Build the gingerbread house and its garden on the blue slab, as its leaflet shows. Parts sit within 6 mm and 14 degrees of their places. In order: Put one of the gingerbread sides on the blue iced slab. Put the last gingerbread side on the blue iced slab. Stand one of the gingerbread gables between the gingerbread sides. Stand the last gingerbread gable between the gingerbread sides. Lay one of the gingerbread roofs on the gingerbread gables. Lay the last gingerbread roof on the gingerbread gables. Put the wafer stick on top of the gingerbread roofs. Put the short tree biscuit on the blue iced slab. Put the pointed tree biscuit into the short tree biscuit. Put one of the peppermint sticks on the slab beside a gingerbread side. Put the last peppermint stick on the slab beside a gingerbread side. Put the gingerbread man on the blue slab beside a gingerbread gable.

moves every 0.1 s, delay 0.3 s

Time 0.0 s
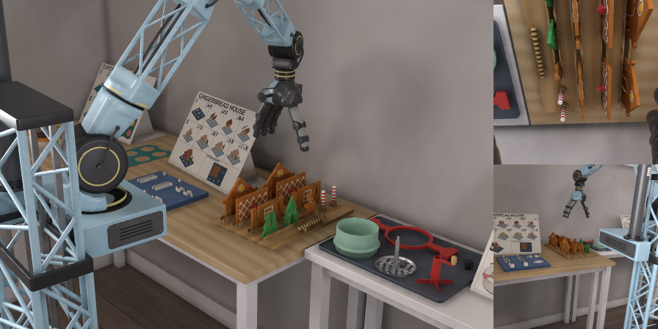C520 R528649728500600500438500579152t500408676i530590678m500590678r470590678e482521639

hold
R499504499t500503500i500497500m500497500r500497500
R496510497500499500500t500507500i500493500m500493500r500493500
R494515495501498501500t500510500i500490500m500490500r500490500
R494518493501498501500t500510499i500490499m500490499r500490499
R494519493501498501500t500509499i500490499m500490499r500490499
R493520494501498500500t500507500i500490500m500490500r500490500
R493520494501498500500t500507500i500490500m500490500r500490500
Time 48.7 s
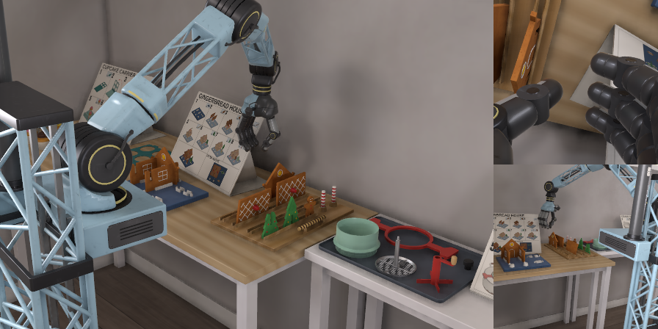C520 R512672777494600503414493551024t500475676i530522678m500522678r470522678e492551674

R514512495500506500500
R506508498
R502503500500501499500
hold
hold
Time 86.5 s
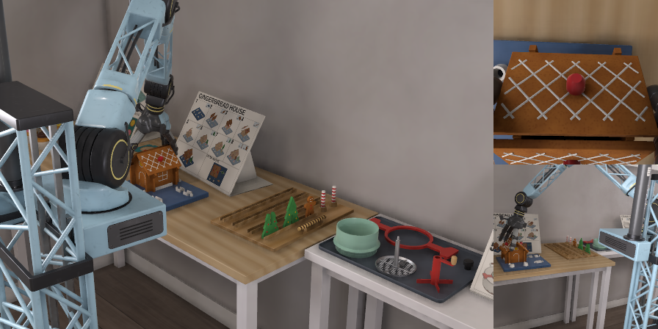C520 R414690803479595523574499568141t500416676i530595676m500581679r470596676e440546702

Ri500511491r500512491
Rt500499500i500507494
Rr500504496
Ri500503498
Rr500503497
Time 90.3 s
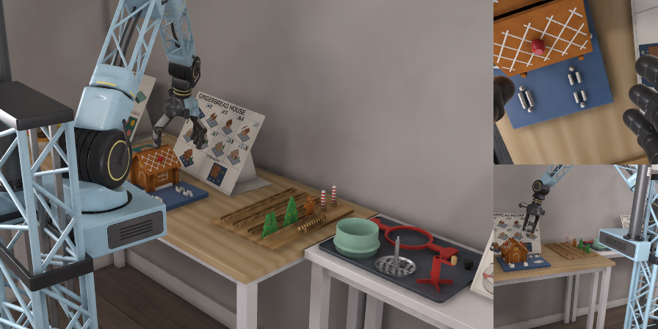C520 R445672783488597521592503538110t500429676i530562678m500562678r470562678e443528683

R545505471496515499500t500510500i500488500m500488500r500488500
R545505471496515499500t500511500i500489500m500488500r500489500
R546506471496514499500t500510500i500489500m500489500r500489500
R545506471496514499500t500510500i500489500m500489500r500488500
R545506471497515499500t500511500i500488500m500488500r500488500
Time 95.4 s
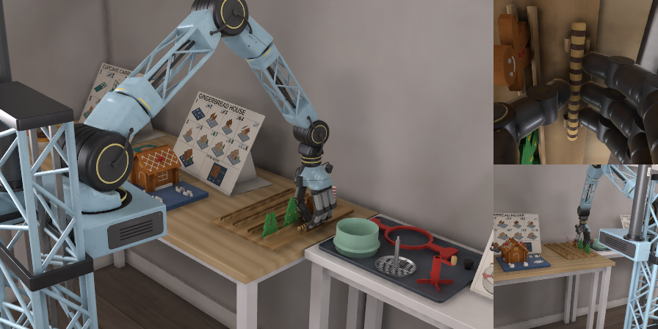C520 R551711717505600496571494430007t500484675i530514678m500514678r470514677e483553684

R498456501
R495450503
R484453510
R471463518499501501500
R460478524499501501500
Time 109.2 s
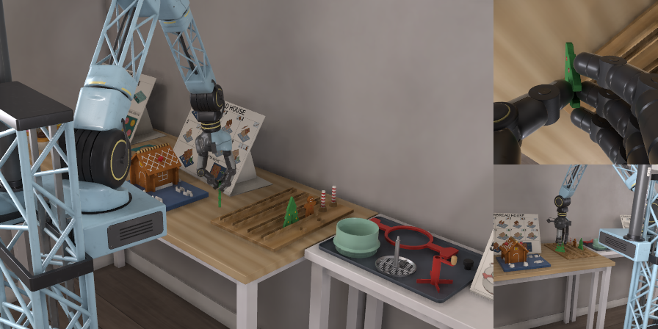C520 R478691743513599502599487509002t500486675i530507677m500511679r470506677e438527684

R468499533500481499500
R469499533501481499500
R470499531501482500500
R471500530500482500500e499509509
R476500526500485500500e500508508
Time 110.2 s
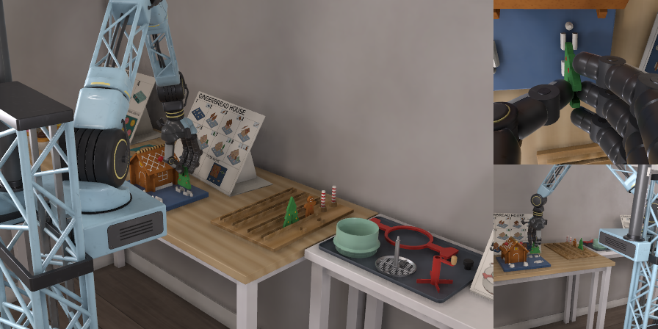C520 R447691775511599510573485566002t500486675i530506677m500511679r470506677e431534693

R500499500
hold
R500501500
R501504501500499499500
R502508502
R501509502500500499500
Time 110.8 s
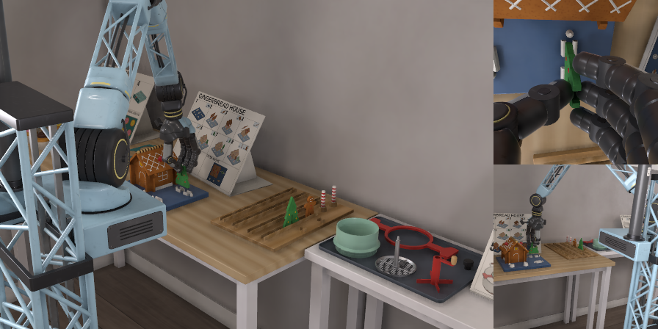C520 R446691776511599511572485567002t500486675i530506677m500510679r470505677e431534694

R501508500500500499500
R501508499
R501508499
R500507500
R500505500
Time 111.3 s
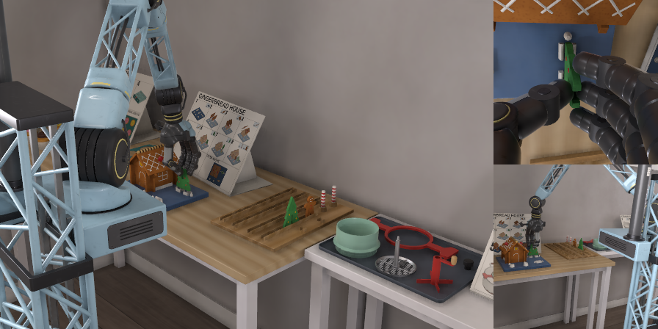C520 R447694777512599511572484568002t500486675i530506677m500510679r470505677e430537696

R500503500
hold
hold
Rt500504499m500492497
Rt500501500m500497499
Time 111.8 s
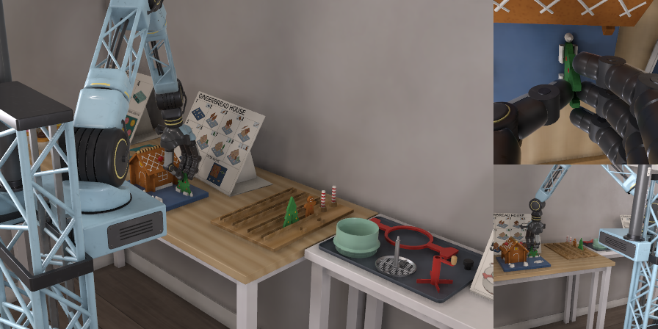C520 R447698777512599511571484568001t500486675i530506677m500510679r470505677e430539698

Rt500499500m500501500
Ri500501500r500501500
Rt500499500i500502500m500501500r500502500
Rt500499500
Rt500496500i500504500m500503500r500504500
Rt500492500i500509501m500508499r500510501
Rt500489500i500513501m500511499r500514501
Rt500492500i500511501m500508499r500512501
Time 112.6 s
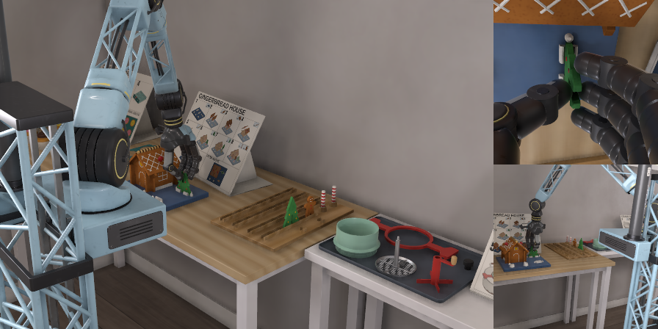C520 R447698777512599511571484568005t500484676i530508677m500513680r470507677e430539698

Rt500497500
Ri500504500
Rt500501500i500502500
Rr500501500
hold
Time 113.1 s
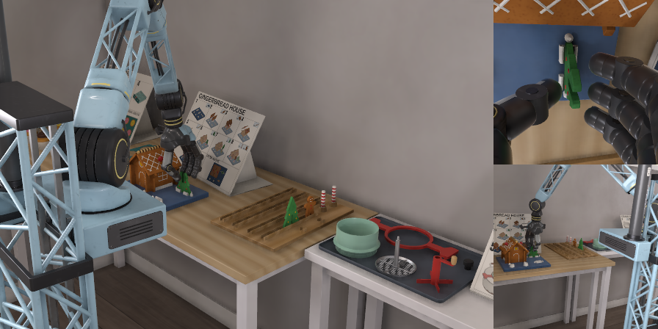C520 R447698777512599511571484568025t500474676i530521678m500523678r470521678e430539698

hold
R500498500
R500492500
R501485499
R507479494500497500500
R515478489500492500500
R526484483499487500500
R532493478499484501500
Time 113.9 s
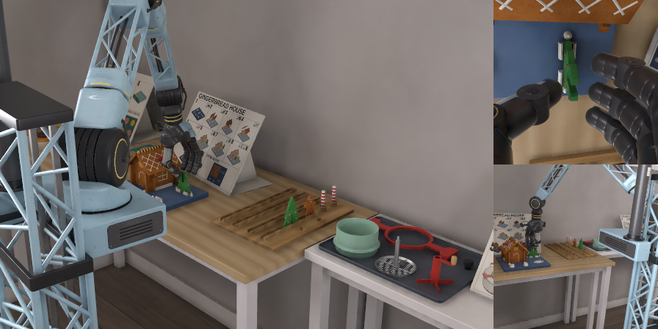C520 R447694777512599511571484568025t500475676i530522678m500523678r470522678e430537696

R536497476499482501500
R537498475499481500500
R536497475498482500500
R535498475498482500500
R536497475499482501500
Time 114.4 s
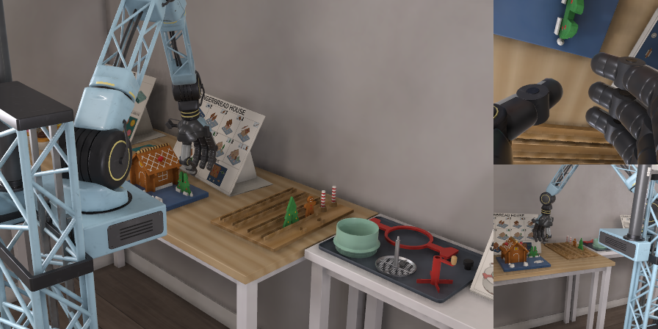C520 R462688767509599513550484585025t500475676i530522678m500523678r470522678e443530686

R536497475499481501500
R537497475499482501500e541501473
R536498475499482500500e539502472
R536498475499482500500
R536498475498482500500
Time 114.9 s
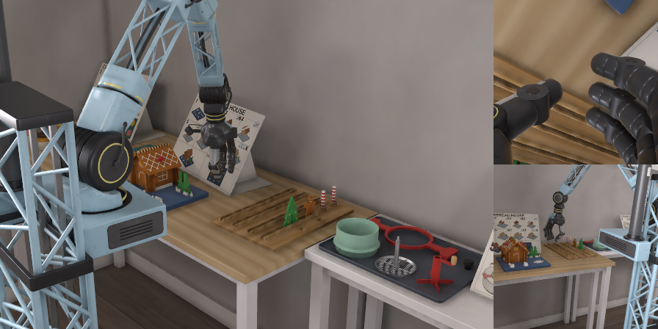C520 R481686754505599513518486597025t500475676i530522678m500523678r470522678e462528674

R536498476498482501500
R536498476499481501500
R536498475499482500500
R536498475499482500500
R535497477499482500500
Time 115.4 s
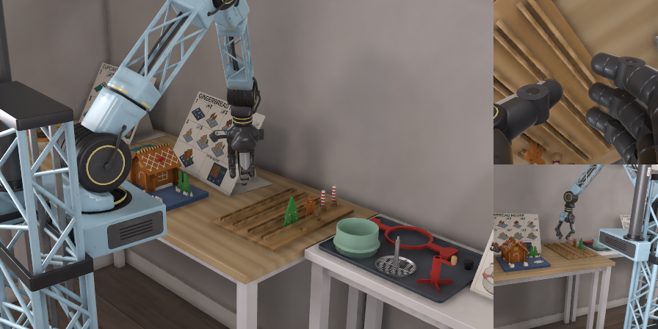C520 R500685741500599512485489598025t500475676i530522678m500523678r470522678e481529659

R536497476499482500500
R536498475499482500500
R536498476499482501500
R534498477499482501500
R531499479499484500500
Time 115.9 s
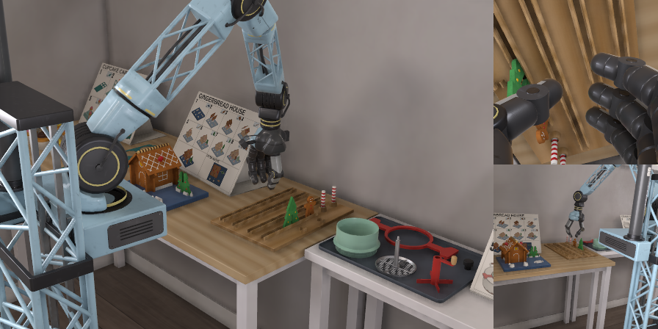C520 R517684729497599510456490589025t500475676i530522678m500523678r470522678e495533643

R523499484499488499500
R515499490499492500500
R507499495
hold
hold
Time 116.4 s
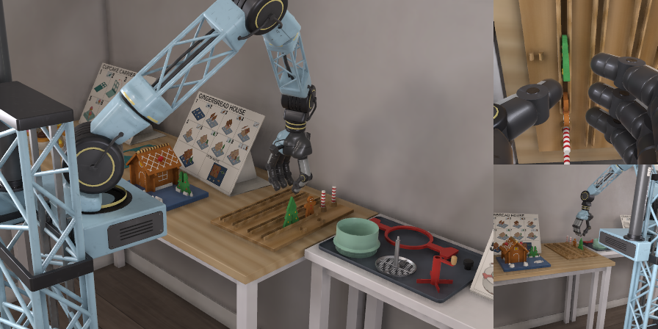C520 R534683717494600507430491571025t500475676i530522678m500523678r470522678e505538631

hold
R501506502
R501512503500500499500
R500518503
R499520501
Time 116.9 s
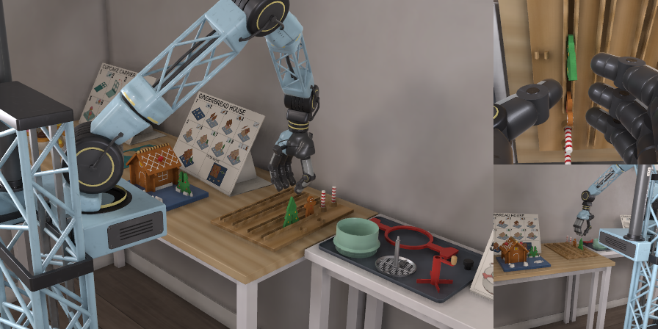C520 R535683716493600506429491570025t500475676i530522678m500523678r470522678e506539630

R500518500
R500514500
R500508499
hold
hold
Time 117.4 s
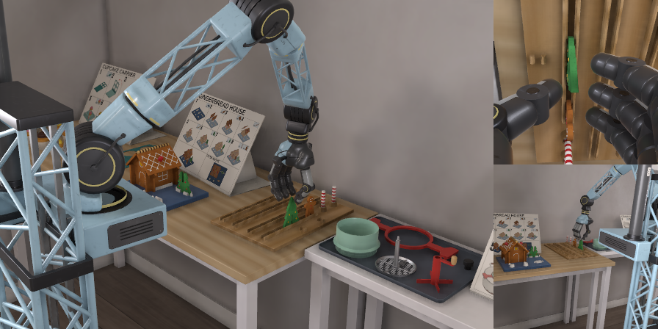C520 R535692717494600506429492570025t500475676i530522678m500523678r470522678e509543633

hold
Rt500501500i500499500m500498500r500499500
Rt500505500i500496500m500494500r500495500
hold
Rt500505500i500496500m500494500r500495500
Rt500505500i500496500m500494500r500495500
Rt500504500i500496500m500494500r500495500
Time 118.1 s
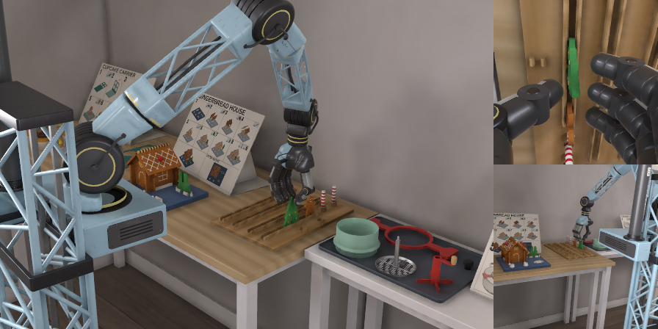C520 R535693717494600506429492570022t500476676i530521678m500521678r470521678e509544634

Rt500504500i500496500m500494499r500495500
Rt500504500i500496500m500494499r500495500
Rt500499500i500496500m500499500r500495500
Rt500499500i500496500r500495500
Ri500496500r500496500
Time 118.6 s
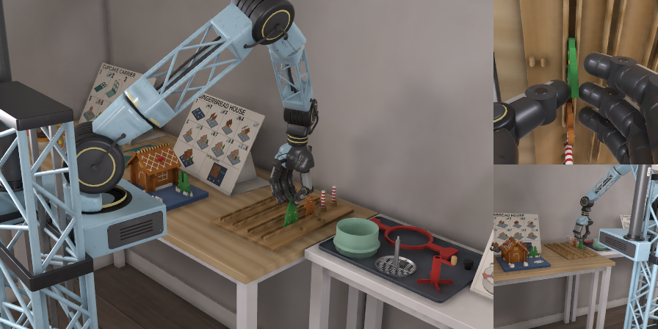C520 R535693717494600506429492570006t500483676i530515678m500512678r470513678e509544634

Ri500496500
Rt500502499i500501500m500498499r500500499
Rt500505498i500500499m500497498r500499499
Rt500507497i500499499m500495498r500498499
Rt500508497i500498499r500497499
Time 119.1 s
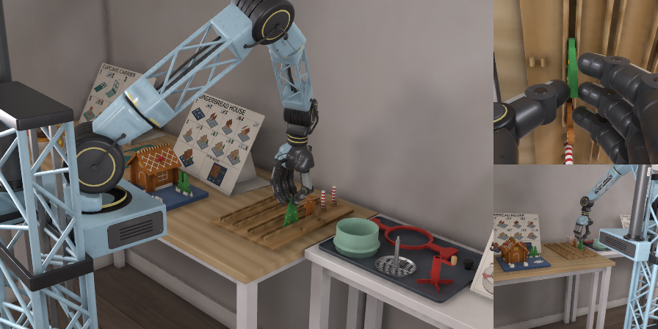C520 R535693717494600506429492570007t500482676i530509678m500512679r470507678e509544634

R500499500t500506498
R500493500m500494498e500498495
R499485501
R496476502i500499500
R489472507
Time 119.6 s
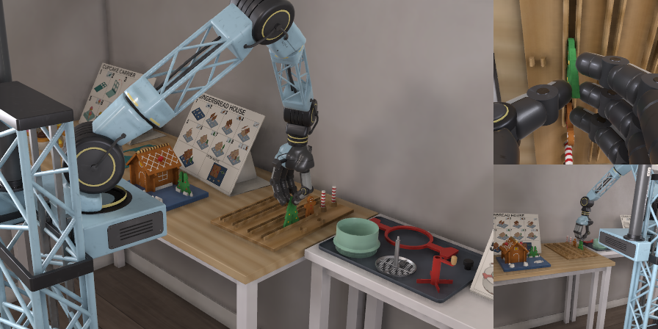C520 R535693717494600506429492570004t500485675i530508677m500512678r470505677e509544634

R477477516
R464486525500501501500
R457492530501501501500
R456493530501501501500
R456493529
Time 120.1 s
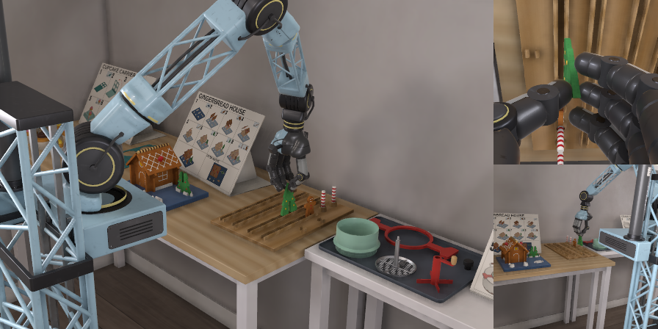C520 R531682720495600507429492570004t500485675i530507677m500512678r470504677e504538633

R456493530501500501500
R456494530501500502500
R456493529e488499520
R457493530501501501500e486499521
R456493530501501501500e484498522
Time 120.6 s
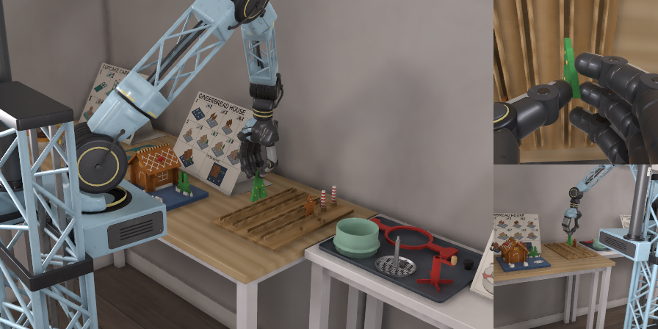C520 R507678736493599508430490571004t500485675i530507677m500512678r470504677e495534644

R456493530e484499522
R456493530501500501500
R456493530
R456493530501501501500
R456493530501501501500m500492498
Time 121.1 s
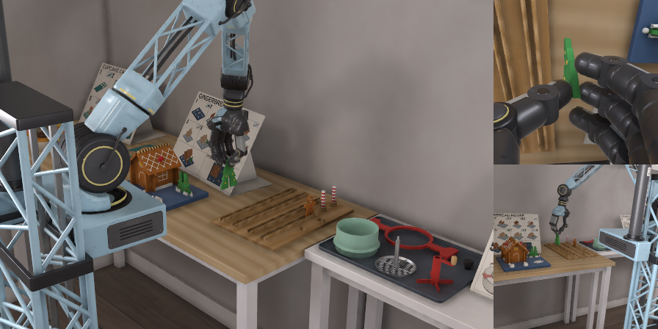C520 R484675752492599509431488571004t500485675i530507677m500512678r470504677e487533656

R457493529501501501500
R459494528501500501500
R463494525501500501500
R472496519501500501500
R482497512
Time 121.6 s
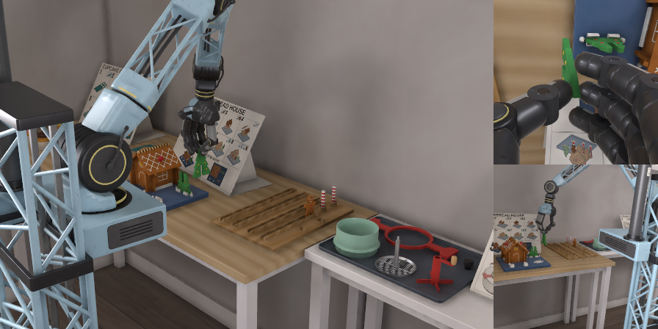C520 R461671768490599510432486572004t500485675i530507677m500512679r470504677e478534668

R491498506
hold
hold
R500500499
hold
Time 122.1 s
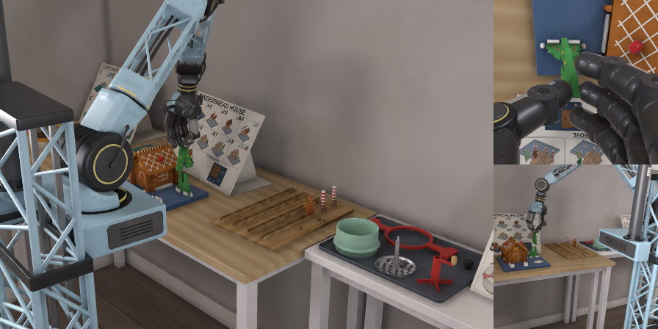C520 R447669777489599511432485572004t500485675i530507677m500512679r470504677e472535675

hold
R500505500501501501500
R500509500502501502500m500492496r500499500
R500510500
R500508500
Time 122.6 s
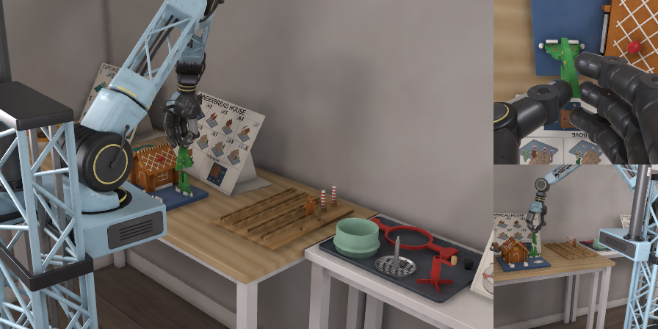C520 R447669777489599511432485572004t500485675i530507677m500512679r470504677e472535675

R499508499501500500500
R500509499
R501511500
R500514500
R499517500
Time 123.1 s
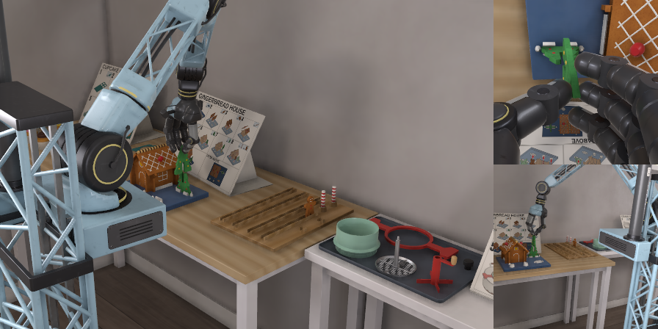C520 R447674777488598513433482572003t500485675i530507677m500512678r470503676e473537676

R500518500
R500519500
R500520500
R500518500
R501516500
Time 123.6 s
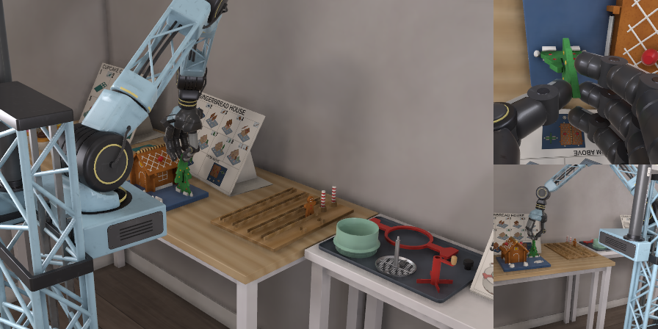C520 R447682777488598513433482572003t500485675i530507677m500512678r470503676e474540680

R500512499e505508505
R499509500e504506503
R500504500e501503502
Re500501501
hold
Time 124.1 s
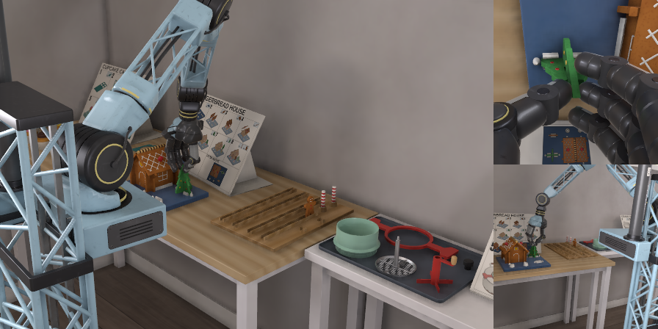C520 R447691777488598513433482572003t500485675i530507677m500512678r470503676e475545684

hold
Rt500503499m500493497
Rt500501500m500498499
Rt500499500m500501500
Ri500501500r500501500
Rt500498500i500502500r500502500
Rm500501500
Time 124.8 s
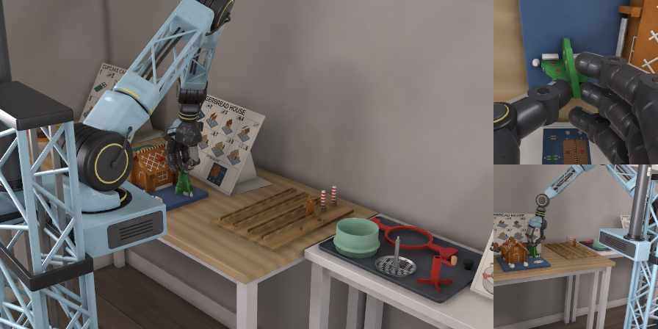C520 R447692777488598513433482572004t500485675i530507677m500513679r470503676e476546684

Rt500496500i500504500m500503499r500504500
Rt500491501i500509501m500508500r500510501
Rt500485501i500513501m500510499r500517501
Rt500484501i500511501m500508500r500515501
Rt500492501i500507501m500504500r500510501
Rt500499500
Rt500504500i500502500
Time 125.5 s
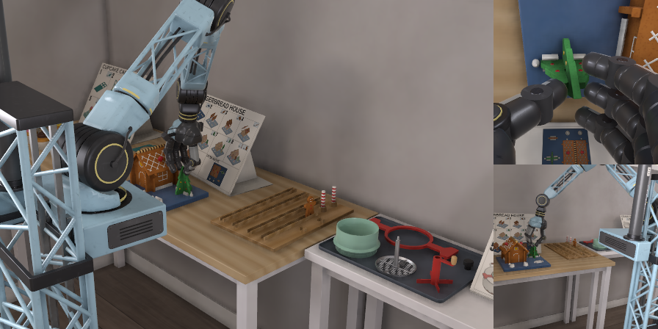C520 R447692777488598513433482572020t500477675i530516677m500520678r470514677e476546684

Rt500505500r500501500
hold
Rt500502500
R500498500
R500491499
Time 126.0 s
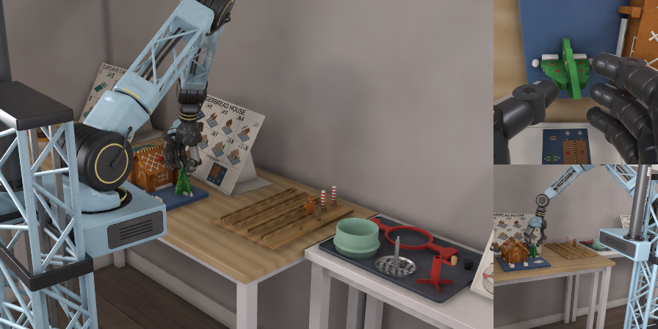C520 R447692777488598513433482572029t500472676i530524678m500524678r470523678e476546684

R502484499
R513480496
R526482493499499500500
R541490489
R551498487499499499500
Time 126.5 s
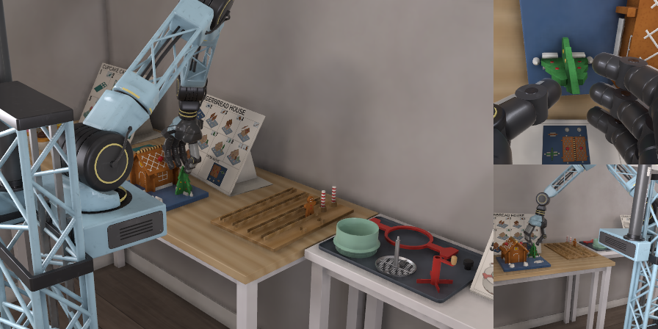C520 R447689777488598514433482572027t500474676i530524678m500524678r470524678e476544683

R555502485
R555503484499500499500
R556503484499500499500
R556503485499499499500
R556503485499499499500
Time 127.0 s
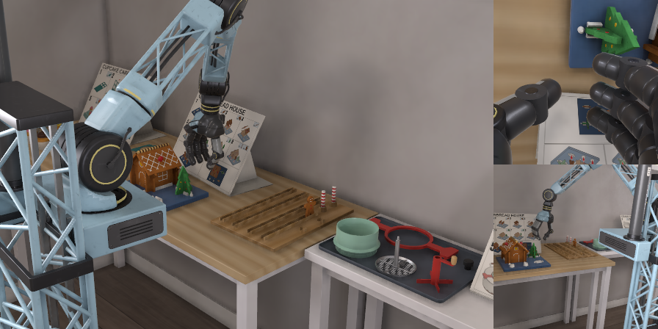C520 R469684771489599512432483571027t500474676i530524678m500524678r470524678e485543673

R555503484498500499500
R555503485499500498500
R555503485499500498500
R555503484
R556503484499499499500e521516485
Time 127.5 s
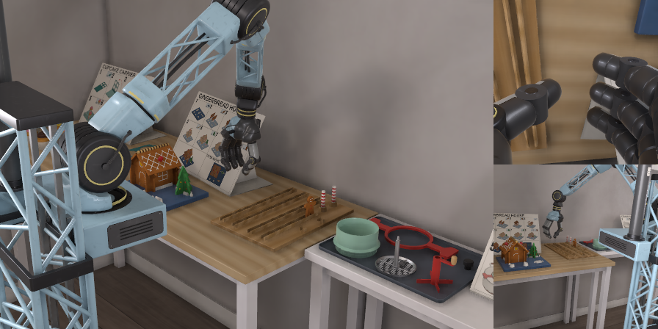C520 R498686763490599510431486571027t500474676i530524678m500524678r470524678e498548664

R556503485499499499500e521517486
R555503485499500498500e519517488
R555503485499500498500e517517490
R555503485
R553503486499499499500
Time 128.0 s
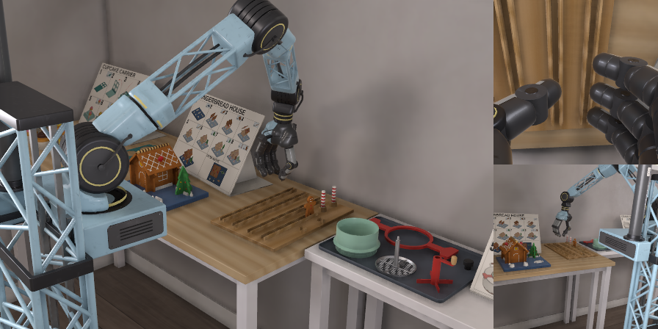C520 R528688755491599508430488570027t500474676i530524678m500524678r470524678e508555656

R549503486
R537502490499500498500
R525501493
R511500497
R504500499
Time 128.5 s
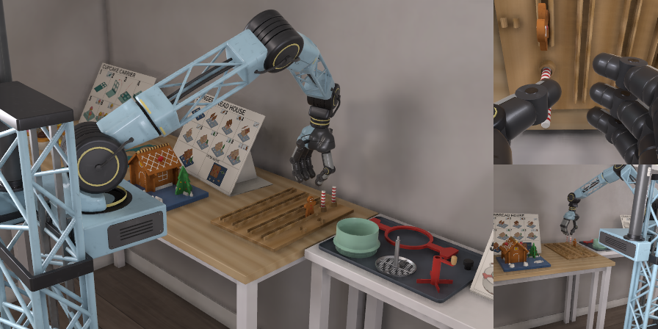C520 R556689747492599507429490570027t500474676i530524678m500524678r470524678e517565651

hold
hold
hold
hold
R499506500
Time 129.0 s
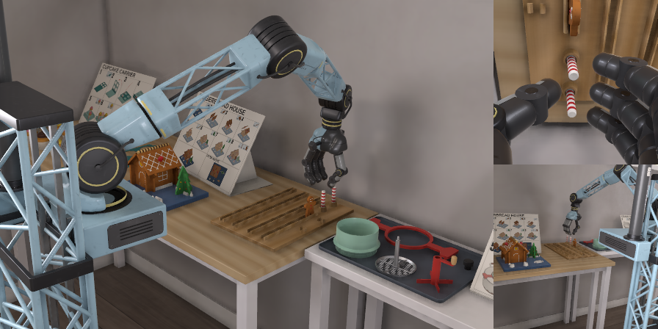C520 R563690745494600506429491570027t500474676i530524678m500524678r470524678e518567650

R498513499
R499519499
R500520500
R500518500
R500515500
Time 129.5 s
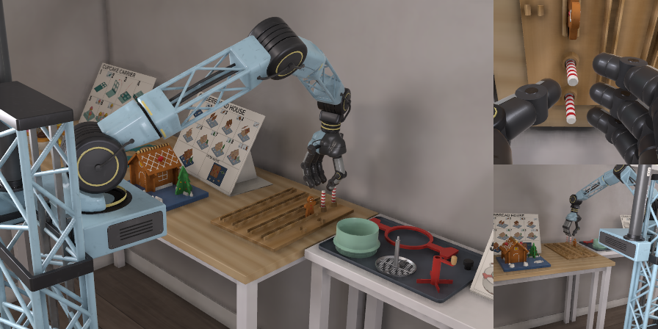C520 R562692745494600506429491570027t500474676i530524678m500524678r470524678e519568651

R500508499
hold
hold
hold
Rt500502500i500499500m500498500r500499500
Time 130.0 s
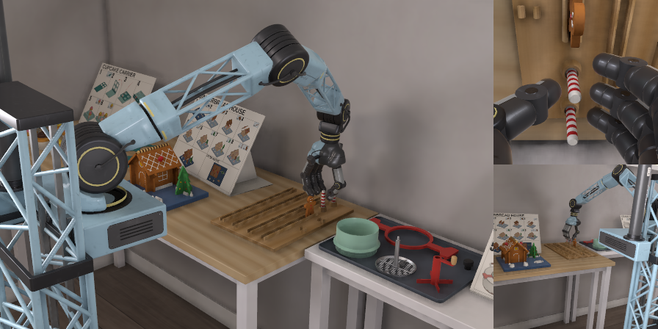C520 R562701745494600506429491570027t500474676i530524678m500524678r470524678e520573652

Rt500505500i500495500m500495500r500495500
Rm500495500
Rt500505500i500495500m500495500r500495500
Rt500505500i500495500m500495500r500495500
Rt500505500i500495500m500495500r500495500
Rt500505500i500495500m500495500r500495500
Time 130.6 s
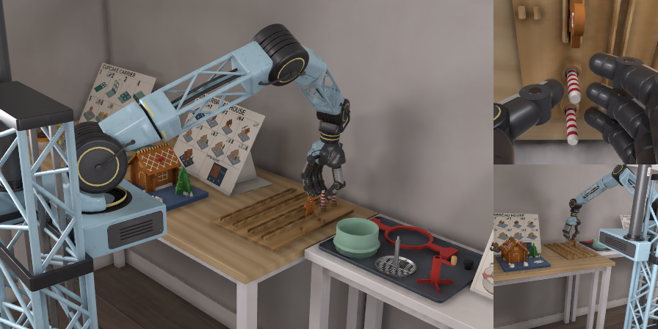C520 R562701745494600506429491570019t500478676i530520678m500520678r470520678e520573652

Rt500505500i500495500m500495500r500495500
Rt500499500i500495500m500499500r500495500
Rt500499500i500495500r500495500
Ri500495500r500495500
Rt500503499i500500499m500497499r500500499
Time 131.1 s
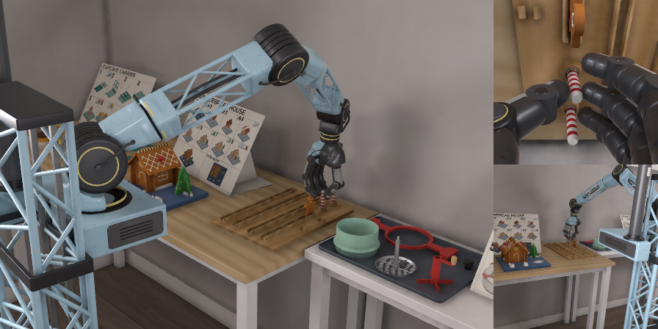C520 R562700745494600506429491570009t500483676i530513678m500515679r470513678e520573652

Rt500506498i500500499m500496499r500500499
Rt500509497i500499499m500494498r500499499
R500499500
R500492500
R498485501m500492498
